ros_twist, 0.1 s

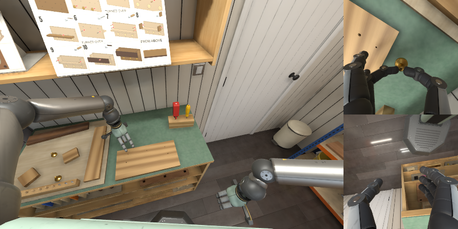R 256 -280 903, -1 0 -100, -18 98 0, 83, tips 0 -51 145, 23 50 147, 0 50 146, -23 50 147. L 554 329 940, 0 -1 -100, 76 65 -1, 8, tips 0 14 129, 23 -78 145, 0 -11 131, -23 -80 145. Base. Head 2 47. Camera 135 3 1641, 68 3 -73, 4 -100 0

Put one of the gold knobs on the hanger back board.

right_twist: {linear: {x: 0.000, y: 0.000, z: 0.000}, angular: {x: 0.00, y: 0.00, z: 0.00}}
right_gripper: {position: 0.083}
right_thumb: {thumb_x: 0.000, thumb_y: 0.000, thumb_z: 0.000}
right_index: {index_x: 0.000, index_y: 0.000, index_z: 0.000}
right_middle: {middle_x: 0.000, middle_y: 0.000, middle_z: 0.000}
right_ring: {ring_x: 0.000, ring_y: 0.000, ring_z: 0.000}
left_twist: {linear: {x: 0.026, y: -0.125, z: -0.011}, angular: {x: 0.01, y: 0.01, z: 0.68}}
left_gripper: {position: 0.000}
left_thumb: {thumb_x: 0.000, thumb_y: 0.000, thumb_z: 0.000}
left_index: {index_x: 0.000, index_y: 0.000, index_z: 0.000}
left_middle: {middle_x: 0.000, middle_y: 0.000, middle_z: 0.000}
left_ring: {ring_x: 0.000, ring_y: 0.000, ring_z: 0.000}
cmd_vel: {linear: {x: 0.000, y: 0.000}, angular: {z: 0.00}}
head: {pan: 0.00, tilt: 0.00}
